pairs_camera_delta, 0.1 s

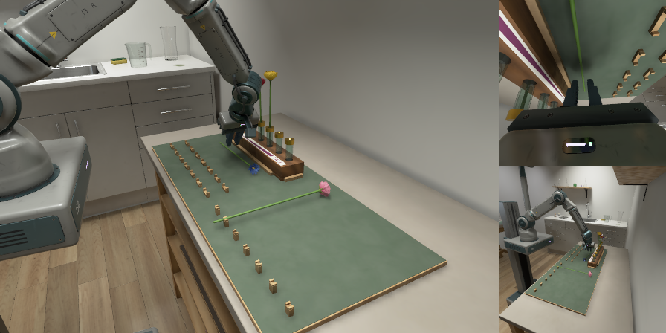R -53 -79 1050, -21 56 80, -90 21 -38, 17. Base. Camera 1273, -2 -90 -44

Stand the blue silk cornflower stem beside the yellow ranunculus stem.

position x=-2 y=+8 z=+7 rotation rx=+0.0 ry=+0.0 rz=-0.2 | base forward=+0 left=+0 turn_left=+0.0
